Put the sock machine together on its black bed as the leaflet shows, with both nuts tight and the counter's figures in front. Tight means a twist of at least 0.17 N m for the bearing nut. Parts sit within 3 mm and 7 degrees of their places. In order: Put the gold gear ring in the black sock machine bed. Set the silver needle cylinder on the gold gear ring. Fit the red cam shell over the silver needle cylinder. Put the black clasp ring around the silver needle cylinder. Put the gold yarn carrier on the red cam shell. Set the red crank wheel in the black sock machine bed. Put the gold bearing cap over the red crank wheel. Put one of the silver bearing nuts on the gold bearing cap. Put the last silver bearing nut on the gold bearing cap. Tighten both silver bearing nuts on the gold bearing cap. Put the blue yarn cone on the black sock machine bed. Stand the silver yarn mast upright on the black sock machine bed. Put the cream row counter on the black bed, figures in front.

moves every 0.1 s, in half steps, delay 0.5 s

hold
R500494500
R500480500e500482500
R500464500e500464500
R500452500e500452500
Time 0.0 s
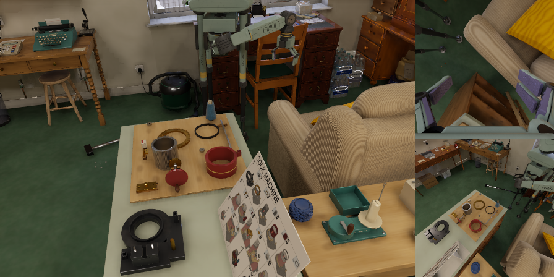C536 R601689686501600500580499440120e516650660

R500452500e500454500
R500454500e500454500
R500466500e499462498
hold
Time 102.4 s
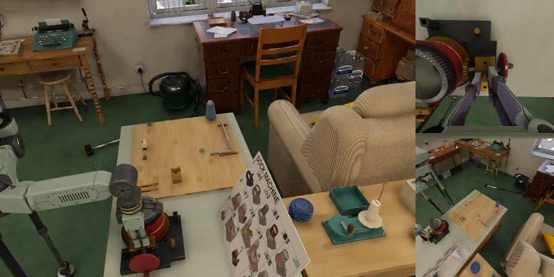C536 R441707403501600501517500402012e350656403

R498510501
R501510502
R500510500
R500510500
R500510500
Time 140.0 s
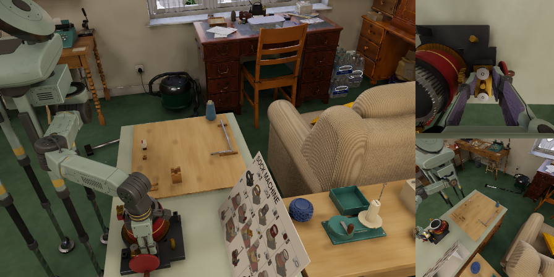C536 R448714403499600501516501401031e372657451

R410498487
R409500486
R415498485
R448498485
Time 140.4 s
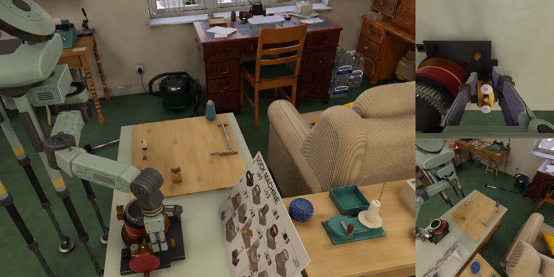C536 R450714405500600499516499401030e370656451

R489500485
R538502495
R570502507
R588500513
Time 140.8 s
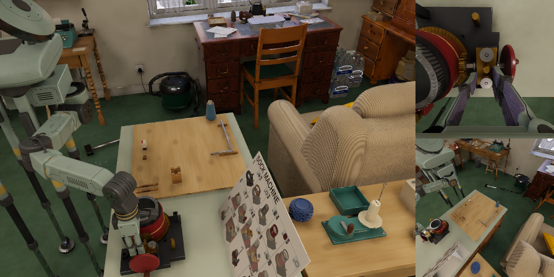C536 R434714402500600500516499401030e356656449

R591500514
R594500515
R582500514
R553500515
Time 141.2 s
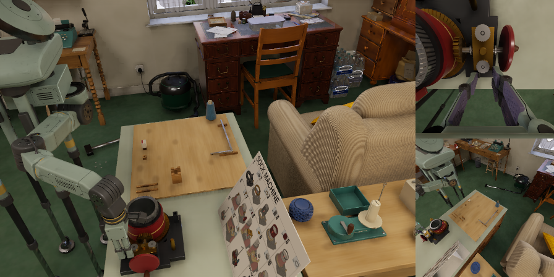C536 R432714400500600501516501401031e358656449

R511502515
R464500504
R430498493
R412498487
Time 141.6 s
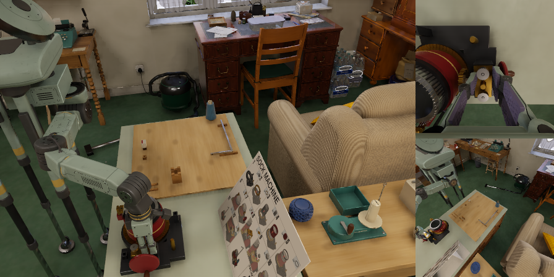C536 R450714404500600501516501401030e376657452

R406498485
R409498486
R415500485
R448500485
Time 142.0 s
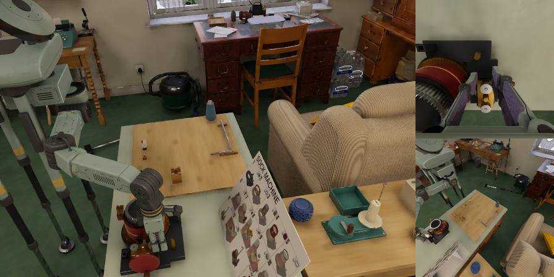C536 R451714405500600500516500401030e370656451

R489500485
R538502495
R572502508
R589500515
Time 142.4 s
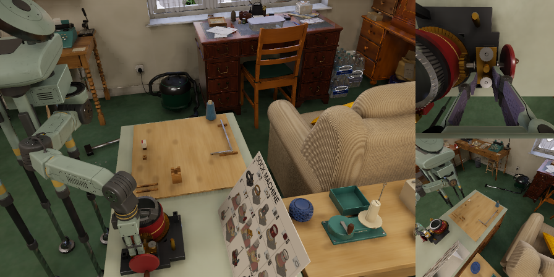C536 R432714402500600499516499401030e352655449

R593500514
R591500514
R582500514
R555500514
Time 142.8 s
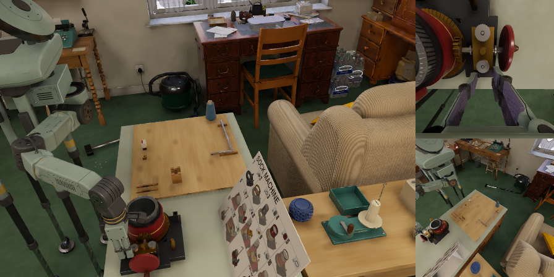C536 R432714400500600501516501401031e358656449

R511500515
R462498505
R429498491
R411502485
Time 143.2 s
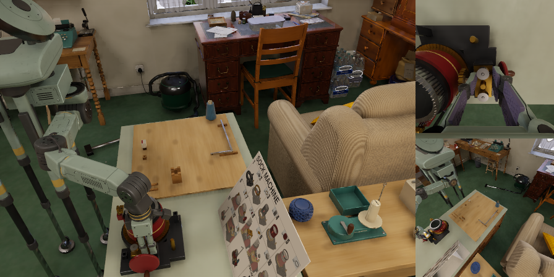C536 R450714404500600501516501401031e376657452

R407500486
R412500487e421502493
R418500486e430504498
R448500485
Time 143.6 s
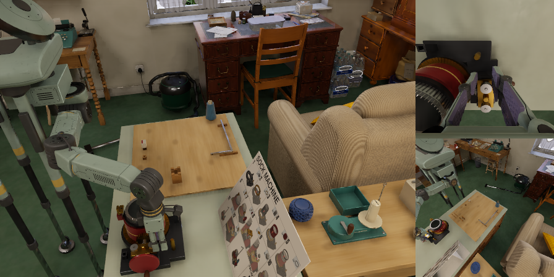C536 R451713405500600499516499401030e370656451

R489500485
R538500495
R570500507
R587500516
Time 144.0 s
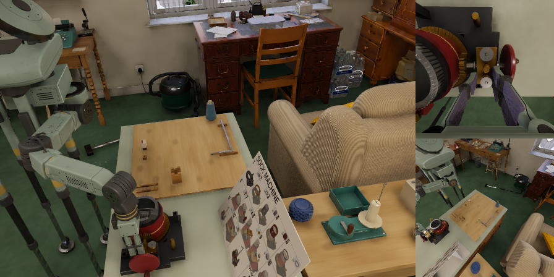C536 R432714402501600499516499401030e352656449

R593500514
R591500514
R582500514
R553500515
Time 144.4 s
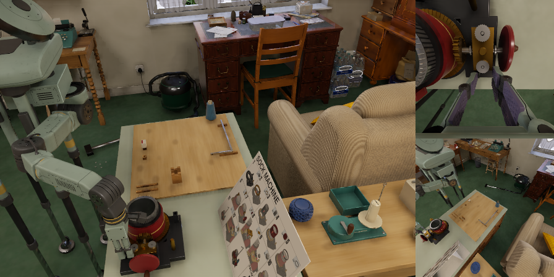C536 R432714400500600501516501401031e358657449

R513502514
R462500505
R430498493
R412500487
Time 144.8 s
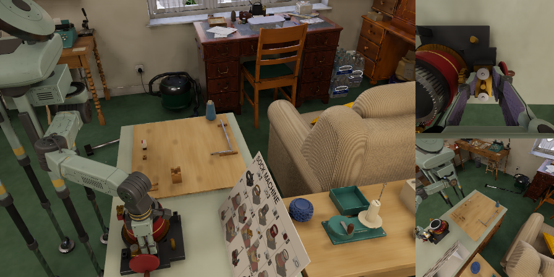C536 R450713404499600501516501401031e377658452

R409500486
R412500487
R414500486
R447498492
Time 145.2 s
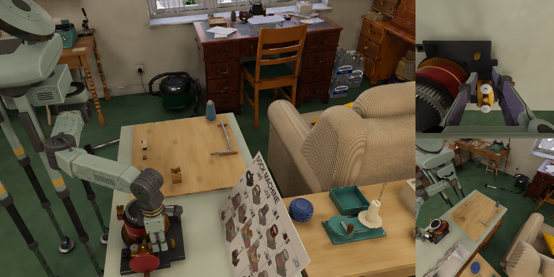C536 R450714405500600500516500401031e370657450

hold
R500500500
hold
hold
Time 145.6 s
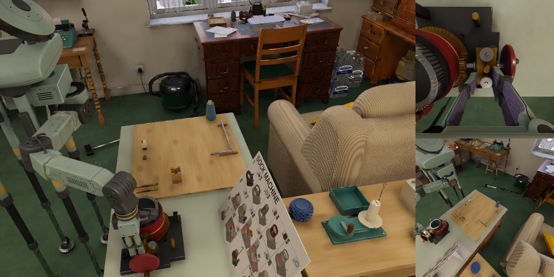C536 R432714402501600499516499401031e352656449

R501500493
R507500488
R538500495
R570500507
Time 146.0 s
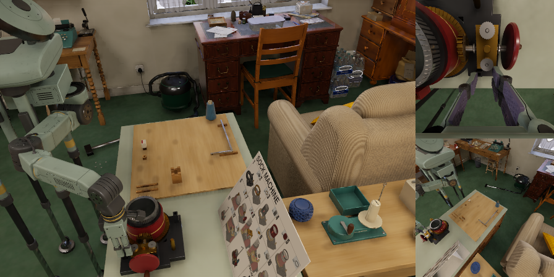C536 R427714402500600500516500401030e350656449

R589500515
R592500512
R591502514
R583500516
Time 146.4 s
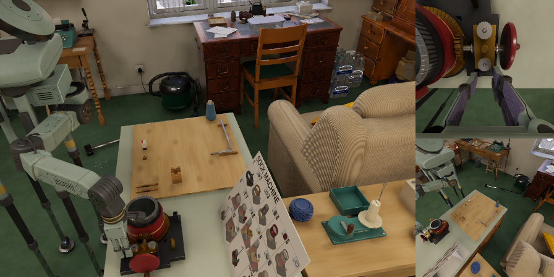C536 R428714400500600500516500401030e354656449

R553500515
R511500515
R464500504
R429500491
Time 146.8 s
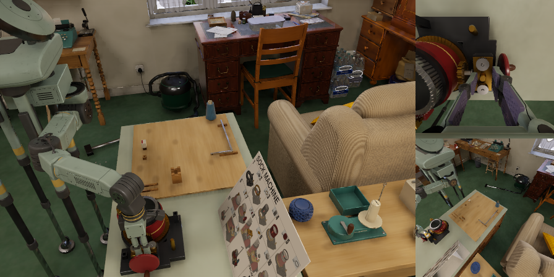C536 R446713403499600501516501401031e372657451

R414500486
R409500486
R412498487
R421500487
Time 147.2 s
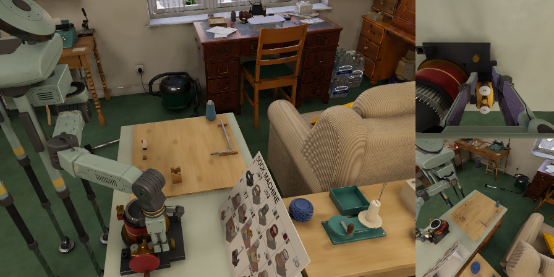C536 R455714406500600500516500401030e378657452

R472500491
R526500499501498502500
R541502503501482502500
R518502500500468500500
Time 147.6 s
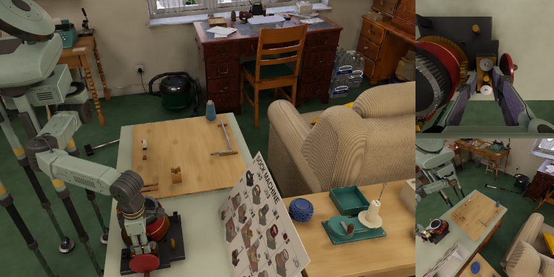C536 R437714403500600499516499401030e356656449

R499498498499476498500
R500498500
hold
hold
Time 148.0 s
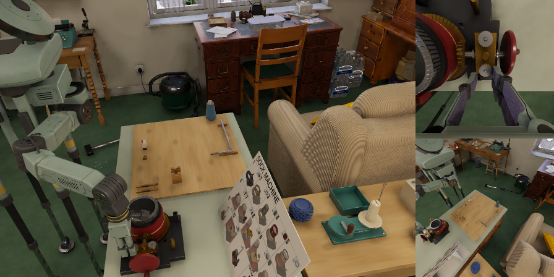C536 R434714402500600500518500402030e357656449

R500500500500500500470
hold
hold
hold
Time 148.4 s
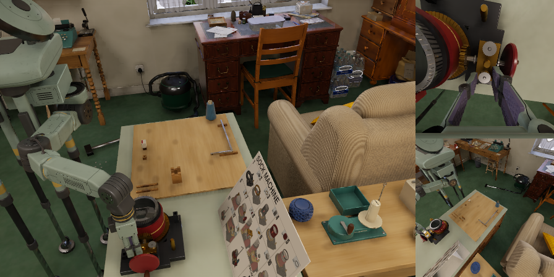C536 R434713402500600500531500405030e357656449

hold
hold
R501500497500504500500
R501500497500520500500
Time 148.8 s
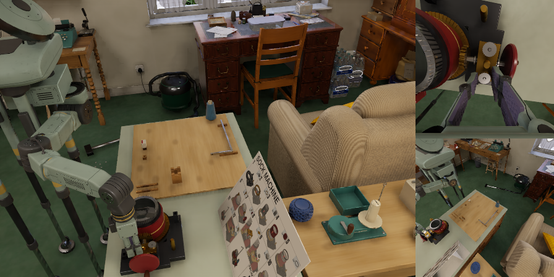C536 R434714402500600500531500405026e357656449

R501500497500536500500
R501500497500544500500
R499500498498546501500
R499500498498536501500
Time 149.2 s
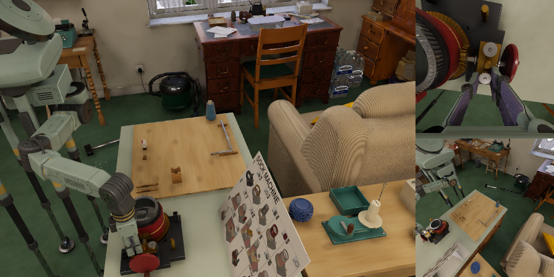C536 R434714402500600500531500405022e357656449

R499500498500524500500
R499500498500518500500
R499500498500516500500
R500500500500516500500
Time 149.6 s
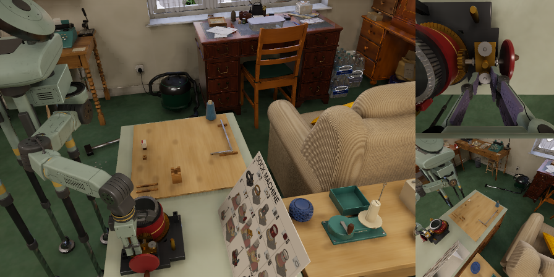C536 R434714402500600501508501400023e358656449

R500500500500516500500
R500500500500500500500
hold
hold
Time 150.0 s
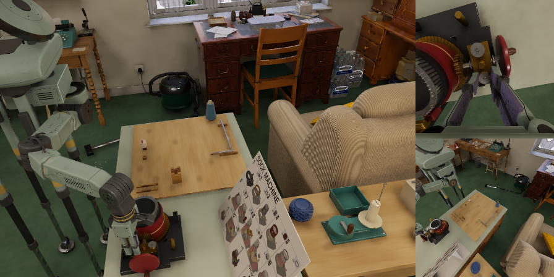C536 R434714402500600500492500400022e358656449

hold
hold
R500500500500500500500
R500500500500510500500
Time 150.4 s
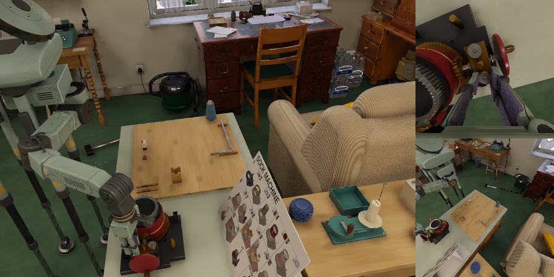C536 R434714402500600500486500401022e357655449

R500500500500522500500
R500500500500528500500
R500500500500526500500
R500500500500522500500
R500500500500518500500
R500500500500512500500
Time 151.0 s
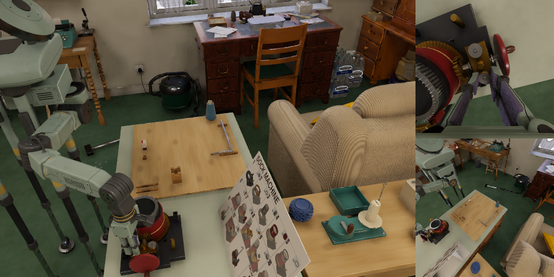C536 R434714402500600500482500402022e357655449

hold
hold
hold
hold
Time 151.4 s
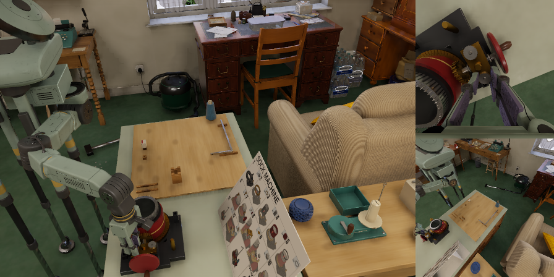C536 R434714402500600500467500406023e357655449

R501500502
hold
hold
R501500502500502500514
R501500502500502500508
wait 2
R500500500500484500500
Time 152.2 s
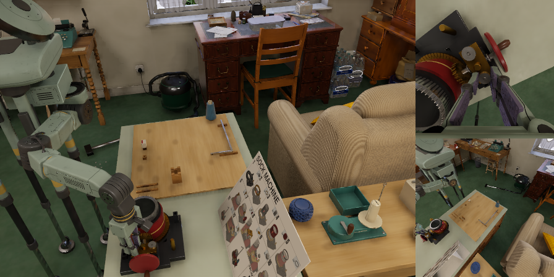C536 R434714402500600500464500407023e357655449

R500500500500454500500
R500500500500434500500
R500500500500428500500
R514500502500442500500
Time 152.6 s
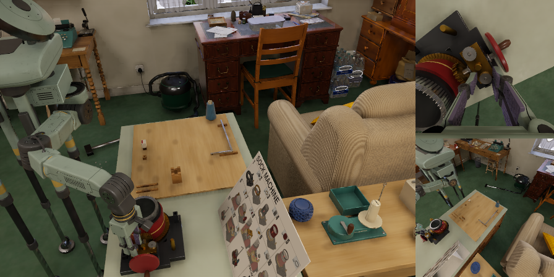C536 R435714402500600500463500407031e357655449

R538500506500470500500
R560500509
R565500511
R551500509500476500500
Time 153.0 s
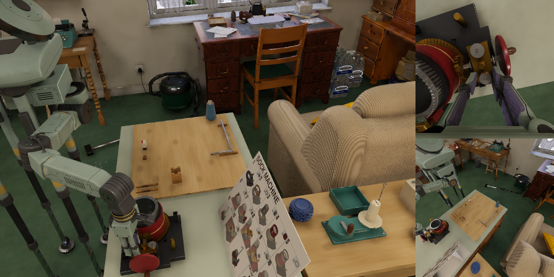C536 R435714402500600500503500400031e357656449

R527500505500430500500
R506500499499398498500
R499500498499388498500
R498500501499410498500
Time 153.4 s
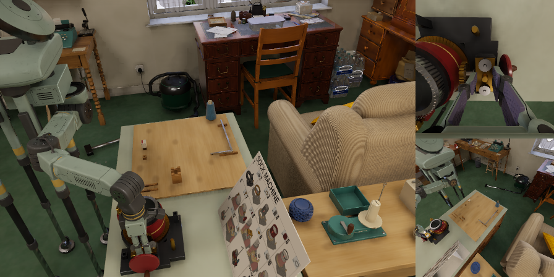C536 R445714404500600500517500401031e368657450

R500500500500452500500
hold
R500500500
hold
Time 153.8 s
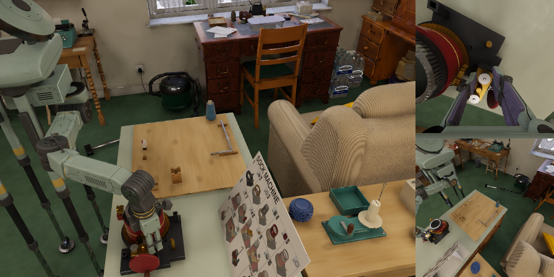C536 R448714404500600500571500430031e371658451

R500500500500500500469
hold
hold
hold
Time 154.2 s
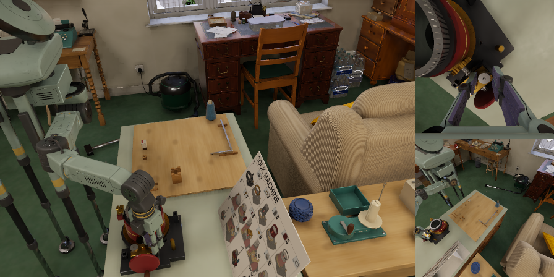C536 R448714404500600500585500447031e371658451

hold
hold
R500498500498512501500
R500498500498530501500
R500498500500544500500
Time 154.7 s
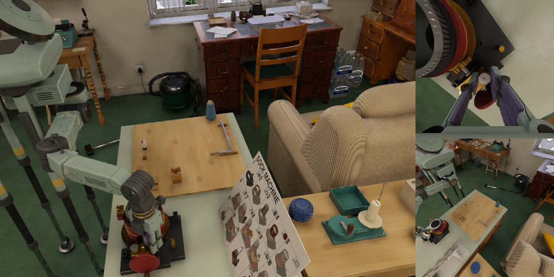C536 R448714404500600501585500447023e371658451

R500498500500548500500
R500498500500548500500
R500498500500548500500
R500498500500546500500
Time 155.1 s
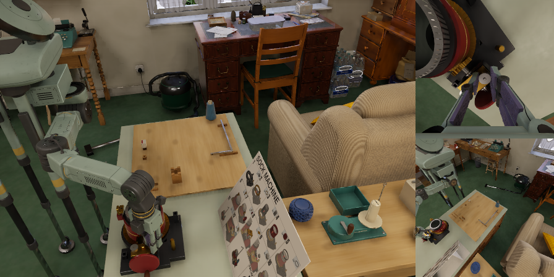C536 R448714404500600500581500442022e371658451

R500498500500548500500
R500498500500548500500
R500498500500548500500
R500498500500536500500
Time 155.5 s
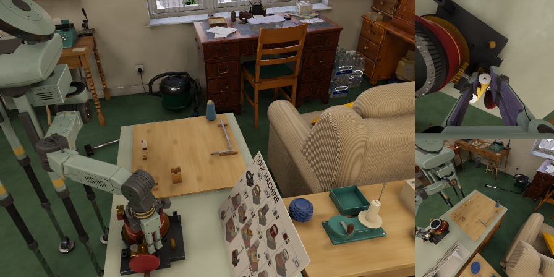C536 R448714404500600500557500418022e371657451

R500498500500518500500
hold
hold
hold
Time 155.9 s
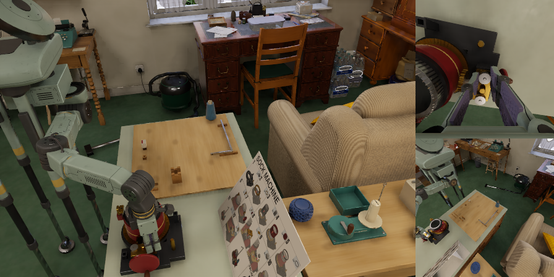C536 R448714404500600500525500403022e371657451

hold
hold
R498496501
hold
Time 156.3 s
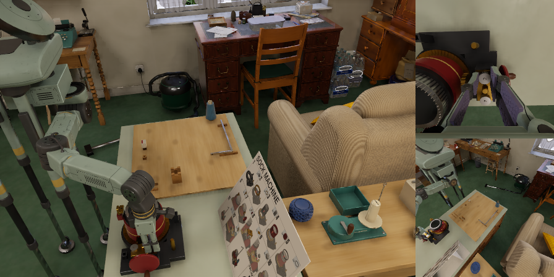C536 R448714404500600500513500401022e371657451

hold
R498496501500500500515
R498496501500500500508
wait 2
R502502499500484500500
R500502500500452500500
R501500502500430500500
R500500500500422500500
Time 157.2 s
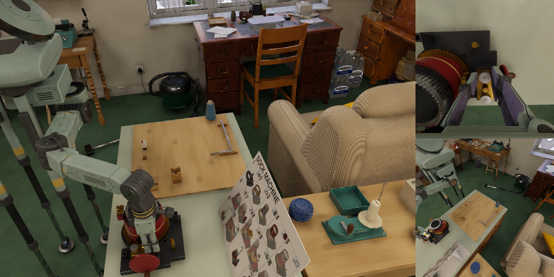C536 R448713404500600500513500401031e371656451

R500500500500422500500
R500500500500422500500
R500500500500438500500
R500500500500468500500
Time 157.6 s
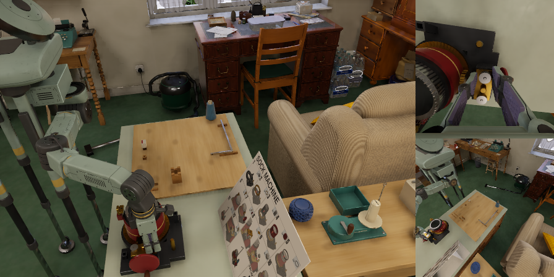C536 R448713404500600500535500406031e371657451

hold
hold
hold
hold
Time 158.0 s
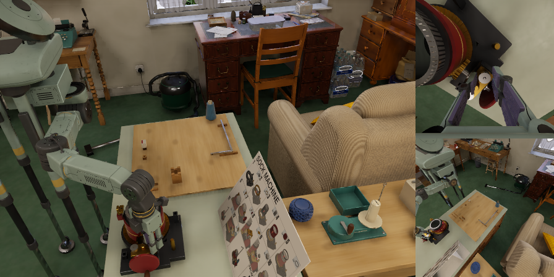C536 R448713404500600500582500442030e371658451

R500502500
hold
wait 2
R500500500500500500469
hold
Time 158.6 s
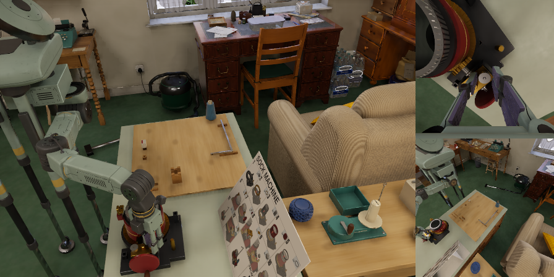C536 R448713404500600500584500446031e371658451

hold
hold
hold
hold
R502500499499504498500
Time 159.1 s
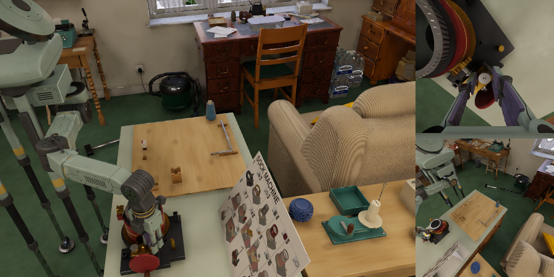C536 R448713404500600500584500446028e371658451

R502500499500520500500
R502500499500538500500
R500500500500546500500
R500500500500548500500
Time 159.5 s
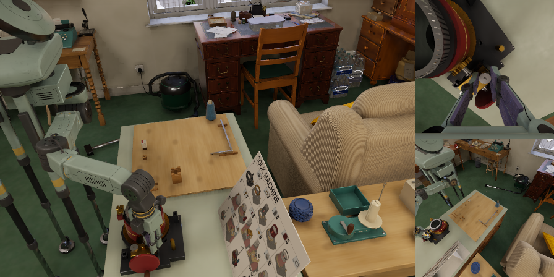C536 R448714404500600500584500446022e371658451

R500500500500550500500
R500500500500548500500
R500500500500536500500
R500500500500526500500
